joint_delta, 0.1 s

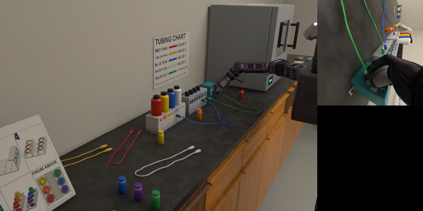R joints 85 54 -91 65 120 -48 -109, 632 -305 55, 64 -14 -76, 0 98 -17, 6, tips 17 32 104, 20 52 105, 6 51 105, -8 36 47, -18 35 43. Torso joints 706. Base. Camera -95 1460 653, 52 -78 -35, -83 -56 1

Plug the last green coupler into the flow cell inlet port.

R502513498527490511516494t500527486i498485494m498487493r500500500l500499500 B500500500
